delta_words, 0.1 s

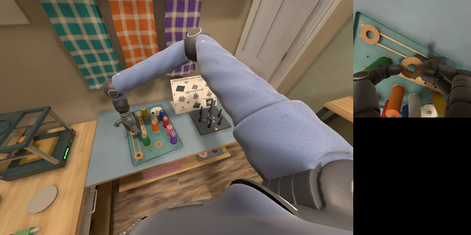R -304 674 495, 0 100 1, -73 -1 68, 44, tips 0 -35 160, 15 32 160, -15 32 160. Base. Camera 764, 0 73 68, 100 0 0

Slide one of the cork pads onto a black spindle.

R right 32 up 40 away 9 tipnear 1 ccw 1 close 15t500517493i500486494m500486495 B500500500
